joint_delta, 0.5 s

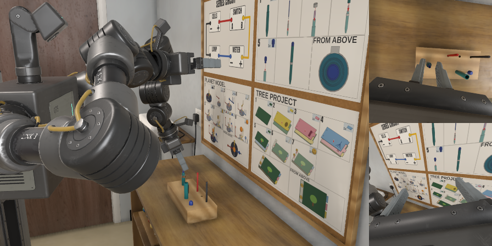R joints 97 44 -48 137 -63 -29 -52, 509 -103 486, 73 68 -7, 68 -72 13, 110. L joints 117 14 -120 128 -66 -13 26, 485 145 121, 39 4 -92, 11 -99 0, 25. Torso joints 670. Camera 424 -907 540, 6 97 -24, 100 -7 -1

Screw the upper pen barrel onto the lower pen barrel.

R501500500500500500501500 L511468546390490683606500
